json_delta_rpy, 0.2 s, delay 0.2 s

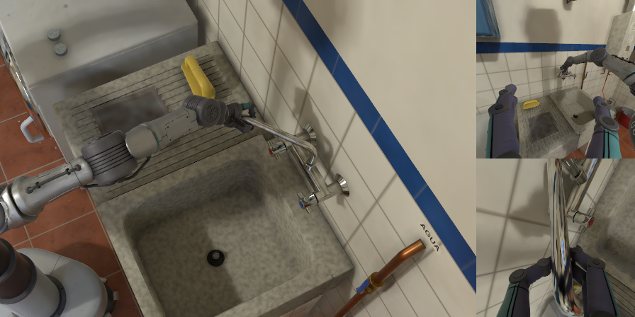R 431 -574 525, 49 -55 -67, -76 11 -64, 0, tips 0 -1 90, 8 10 95, -8 2 92. L 282 76 713, 31 -95 -7, -95 -31 -6, 83, tips 0 50 96, 8 -49 97, -8 -49 97. Camera -224 -692 1738, 41 9 -91, 31 -95 5

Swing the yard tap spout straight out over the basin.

{"right": {"position": {"x": -17.5, "y": 0.1, "z": 0.1}, "rotation": {"roll": -1.7, "pitch": 5.8, "yaw": 4.7}, "thumb": {"thumb_x": 0.0, "thumb_y": -1.1, "thumb_z": 0.0}, "index": {"index_x": 0.0, "index_y": 3.8, "index_z": 1.8}, "middle": {"middle_x": 0.0, "middle_y": 3.4, "middle_z": 1.6}}}
